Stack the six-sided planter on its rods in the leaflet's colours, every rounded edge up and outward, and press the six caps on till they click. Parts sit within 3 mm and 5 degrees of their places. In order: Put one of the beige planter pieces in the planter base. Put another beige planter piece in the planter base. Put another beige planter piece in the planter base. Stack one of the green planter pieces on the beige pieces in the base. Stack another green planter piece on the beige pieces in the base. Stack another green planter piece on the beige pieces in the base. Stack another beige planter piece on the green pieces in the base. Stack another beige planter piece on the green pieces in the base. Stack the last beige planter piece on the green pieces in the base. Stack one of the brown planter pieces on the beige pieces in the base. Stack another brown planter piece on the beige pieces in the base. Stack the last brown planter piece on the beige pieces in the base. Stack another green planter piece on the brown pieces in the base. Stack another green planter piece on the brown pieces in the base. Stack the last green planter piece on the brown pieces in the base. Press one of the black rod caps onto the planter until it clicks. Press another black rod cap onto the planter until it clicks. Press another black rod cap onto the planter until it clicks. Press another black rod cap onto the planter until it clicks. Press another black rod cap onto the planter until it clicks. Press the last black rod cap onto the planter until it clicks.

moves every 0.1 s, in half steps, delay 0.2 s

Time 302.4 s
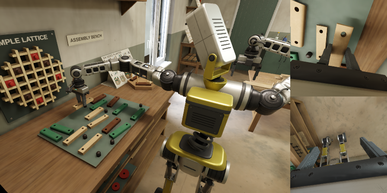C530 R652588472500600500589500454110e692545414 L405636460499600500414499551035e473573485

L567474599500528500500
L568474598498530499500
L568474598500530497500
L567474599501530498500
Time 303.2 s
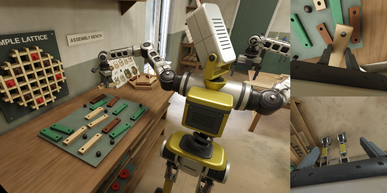C530 R652588472500600500589500454110e692545414 L434624504500600500443500582035e506558507

L567474599501530498500
L565474598500530500500
L565474598500528500500
L567478599501526498500
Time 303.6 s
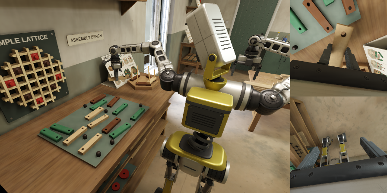C530 R652588472500600500589500454110e692545414 L449618526500600500464500593035e520556510

L568482598501524498500
L565486595500522500500
L560490589500520500500
L548494569501514498500
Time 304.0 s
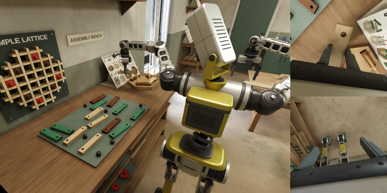C530 R652588472500600500589500454110e692545414 L464613548500600500483500599035e526557511

L531498548501508498500
L514500524
L503500505
hold
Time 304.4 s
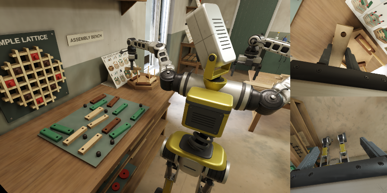C530 R652588472500600500589500454110e692545414 L475612563500600499495501600035e525561512

L500498500
hold
B501500500
B508500500
B520500500
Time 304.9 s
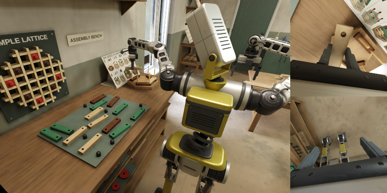C530 R652588472500600500589500454110e692545414 L475612564500600500495500600035e525561512

B533500500
B545500500
B554500500
B559500500
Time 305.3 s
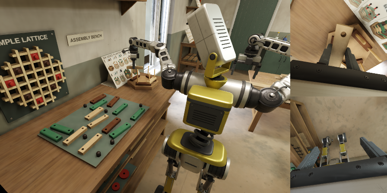C530 R655588479500600500589500454110e695545421 L478612571500600500495500600035e529561519

B560500500
B558500500
B552500500
B543500500
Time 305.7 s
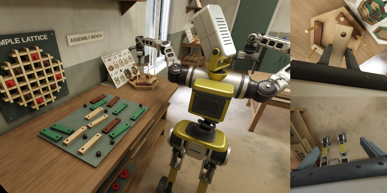C530 R667588502500600500589500454110e707545443 L490612594500600500495500600035e540561542

B532500500
B519500500
hold
hold
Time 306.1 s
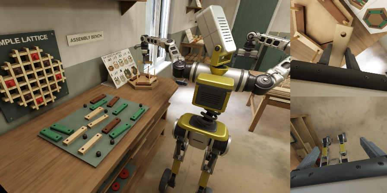C530 R676588520500600500589500454110e716545461 L500612611500600499495501600035e550561559

hold
hold
hold
hold
